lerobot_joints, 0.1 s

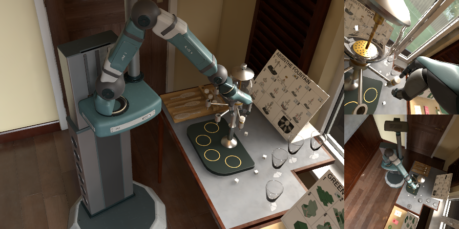R joints -54 18 119 6 0, 357 429 319, 0 0 -100, 59 80 0, 21, tips 15 21 124, 15 72 125, 6 43 74. Torso joints 706. Base. Camera 1185 -515 1415, -60 43 -67, 56 83 4
{"j1.pos": -53.6, "j2.pos": 17.8, "j3.pos": 119.4, "j4.pos": 5.5, "j5.pos": 0.1, "grip.pos": 22, "thumb_x.pos": 14.8, "thumb_y.pos": 21.3, "thumb_z.pos": 124.1, "index_x.pos": 15.1, "index_y.pos": 72.5, "index_z.pos": 125.4, "middle_x.pos": 6.2, "middle_y.pos": 43.0, "middle_z.pos": 74.1, "t1.pos": 706.1, "forward.pos": 0.0, "left.pos": 0.0, "turn_left.pos": 0.0}

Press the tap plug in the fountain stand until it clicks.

{"j1.pos": -53.6, "j2.pos": 17.4, "j3.pos": 120.9, "j4.pos": 4.4, "j5.pos": 0.1, "grip.pos": 22, "thumb_x.pos": 14.9, "thumb_y.pos": 21.4, "thumb_z.pos": 124.1, "index_x.pos": 15.1, "index_y.pos": 72.6, "index_z.pos": 125.4, "middle_x.pos": 6.7, "middle_y.pos": 43.8, "middle_z.pos": 74.2, "t1.pos": 706.1, "forward.pos": 0.0, "left.pos": 0.0, "turn_left.pos": 0.0}
